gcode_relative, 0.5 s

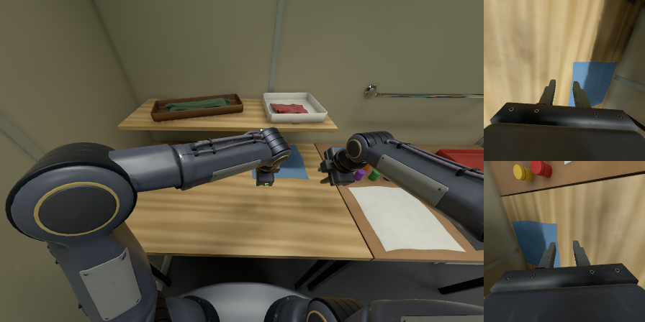R 445 -290 127, 44 0 -90, -90 0 -44, 34. L 445 -67 127, 44 0 -90, 90 0 44, 34. Base. Head 0 42. Camera 55 -1 550, 74 0 -67, 0 -100 0

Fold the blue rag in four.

T1 G91 G1 X49.7 Y-2.1 Z-32.8
T2 G91 G1 X51.1 Y2.5 Z-31.9 A0.0 B-0.5 C0.0 S33.8
